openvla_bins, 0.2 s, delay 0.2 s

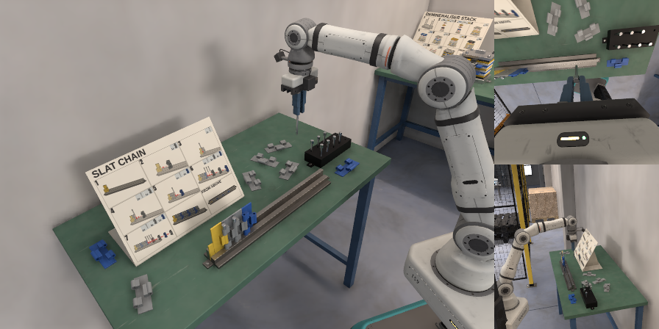R 158 -168 1030, 6 81 59, 73 -43 52, 11. Base. Camera 782, -6 -81 -58

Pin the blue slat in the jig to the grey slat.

103 153 100 128 128 128 0 128 128 128
